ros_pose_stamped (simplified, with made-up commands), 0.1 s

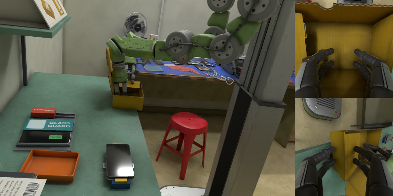R 456 -223 892, -4 62 -78, -6 78 63, 47, tips 19 -31 147, 18 32 147, -18 32 146, -18 -30 147. L 479 -93 861, -18 -2 -98, -7 100 0, 50, tips 19 33 146, 18 -33 147, -18 -35 146, -18 34 146. Base. Camera 452 1033 1336, -8 -92 -38, -99 3 13
right_pose: {position: {x: 0.4563, y: -0.2231, z: 0.8917}, orientation: {x: 0.034, y: -0.943, z: -0.331, w: 0.012}}
right_gripper: {position: 0.0470}
right_thumb: {thumb_x: 0.0188, thumb_y: -0.0306, thumb_z: 0.1465}
right_index: {index_x: 0.0184, index_y: 0.0325, index_z: 0.1467}
right_middle: {middle_x: -0.0184, middle_y: 0.0316, middle_z: 0.1465}
right_ring: {ring_x: -0.0184, ring_y: -0.0303, ring_z: 0.1465}
left_pose: {position: {x: 0.4788, y: -0.0928, z: 0.8608}, orientation: {x: 0.035, y: -0.995, z: 0.006, w: 0.093}}
left_gripper: {position: 0.0502}
left_thumb: {thumb_x: 0.0186, thumb_y: 0.0335, thumb_z: 0.1463}
left_index: {index_x: 0.0184, index_y: -0.0327, index_z: 0.1466}
left_middle: {middle_x: -0.0184, middle_y: -0.0347, middle_z: 0.1460}
left_ring: {ring_x: -0.0184, ring_y: 0.0340, ring_z: 0.1457}
base: {forward: 0.0000, left: 0.0000, turn_left: 0.000}

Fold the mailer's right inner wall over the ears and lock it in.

right_pose: {position: {x: 0.4574, y: -0.2220, z: 0.8826}, orientation: {x: 0.034, y: -0.954, z: -0.298, w: 0.013}}
right_gripper: {position: 0.0455}
right_index: {index_x: 0.0184, index_y: 0.0309, index_z: 0.1465}
right_middle: {middle_x: -0.0184, middle_y: 0.0319, middle_z: 0.1471}
right_ring: {ring_x: -0.0184, ring_y: -0.0302, ring_z: 0.1466}
left_pose: {position: {x: 0.4742, y: -0.0895, z: 0.8461}, orientation: {x: 0.035, y: -0.994, z: 0.001, w: 0.107}}
left_gripper: {position: 0.0503}
left_thumb: {thumb_x: 0.0186, thumb_y: 0.0337, thumb_z: 0.1462}
left_index: {index_x: 0.0184, index_y: -0.0325, index_z: 0.1466}
left_middle: {middle_x: -0.0184, middle_y: -0.0325, middle_z: 0.1476}
left_ring: {ring_x: -0.0184, ring_y: 0.0323, ring_z: 0.1483}
